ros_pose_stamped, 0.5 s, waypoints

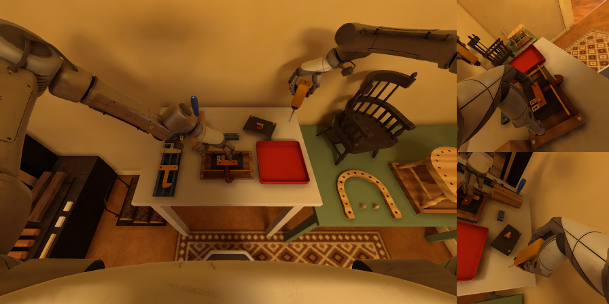R 739 -291 223, 3 -2 -100, 43 90 0, 36, tips 14 23 134, 24 75 135, 6 75 135, -11 75 131. L 531 49 72, 0 -1 -100, 1 100 -1, 97, tips 9 5 134, 26 -108 135, 7 -108 135, -11 -43 71. Base. Head 0 55. Camera 130 -1 680, 57 0 -82, 0 -100 0
right_pose: {position: {x: 0.7391, y: -0.2911, z: 0.2228}, orientation: {x: 0.222, y: 0.975, z: -0.005, w: 0.019}}
right_gripper: {position: 0.0358}
right_thumb: {thumb_x: 0.0141, thumb_y: 0.0231, thumb_z: 0.1338}
right_index: {index_x: 0.0242, index_y: 0.0750, index_z: 0.1354}
right_middle: {middle_x: 0.0059, middle_y: 0.0752, middle_z: 0.1354}
right_ring: {ring_x: -0.0110, ring_y: 0.0751, ring_z: 0.1312}
left_pose: {position: {x: 0.5313, y: 0.0488, z: 0.0720}, orientation: {x: -0.003, y: -1.000, z: 0.005, w: 0.002}}
left_gripper: {position: 0.0970}
left_thumb: {thumb_x: 0.0095, thumb_y: 0.0054, thumb_z: 0.1335}
left_index: {index_x: 0.0259, index_y: -0.1079, index_z: 0.1352}
left_middle: {middle_x: 0.0070, middle_y: -0.1078, middle_z: 0.1353}
left_ring: {ring_x: -0.0106, ring_y: -0.0434, ring_z: 0.0713}
base: {forward: 0.0000, left: 0.0000, turn_left: 0.000}
head: {pan: 0.000, tilt: 0.959}

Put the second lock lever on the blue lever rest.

right_pose: {position: {x: 0.7389, y: -0.2912, z: 0.2239}, orientation: {x: 0.222, y: 0.975, z: -0.005, w: 0.019}}
right_gripper: {position: 0.0207}
right_thumb: {thumb_x: 0.0171, thumb_y: 0.0632, thumb_z: 0.1188}
right_index: {index_x: 0.0224, index_y: 0.0528, index_z: 0.1282}
right_middle: {middle_x: 0.0056, middle_y: 0.0624, middle_z: 0.1305}
right_ring: {ring_x: -0.0112, ring_y: 0.0699, ring_z: 0.1301}
left_pose: {position: {x: 0.5273, y: 0.0047, z: 0.0367}, orientation: {x: -0.003, y: -1.000, z: 0.007, w: 0.001}}
left_gripper: {position: 0.0969}
left_thumb: {thumb_x: 0.0093, thumb_y: 0.0052, thumb_z: 0.1336}
left_index: {index_x: 0.0258, index_y: -0.1078, index_z: 0.1352}
left_middle: {middle_x: 0.0070, middle_y: -0.1082, middle_z: 0.1352}
left_ring: {ring_x: -0.0106, ring_y: -0.0432, ring_z: 0.0707}
base: {forward: 0.0000, left: -0.0001, turn_left: 0.000}
